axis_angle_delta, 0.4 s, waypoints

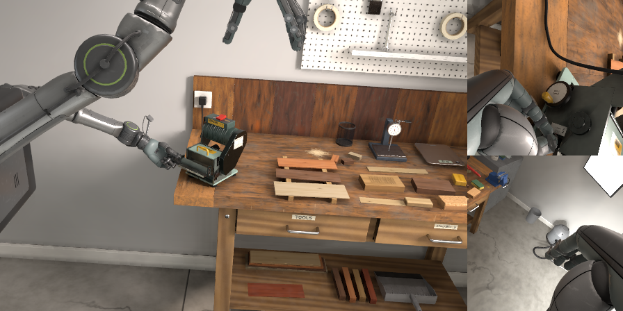R 707 49 1615, 0 0 -100, 100 0 0, 114, tips 18 -13 147, 25 124 148, 5 125 149, -15 125 145, -33 123 122. L 464 758 964, 83 -55 -4, -34 -58 74, 0, tips 19 -48 145, 20 -65 147, 8 -54 75, -12 -51 66, -26 -50 61. Camera 666 -901 1816, 0 90 -44, 100 3 6

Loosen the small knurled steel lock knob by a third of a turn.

right position: 0.2 0.1 -0.1; rotation: -0.04 0.90 0.44 0.1
left position: 0.8 -1.0 0.1; rotation: -0.89 0.42 -0.15 17.5; thumb: 0.3 -2.8 -1.4; index: 0.6 2.8 -1.5; middle: 0.0 0.0 0.0; ring: 0.0 -0.1 0.0; little: 0.1 0.1 0.1
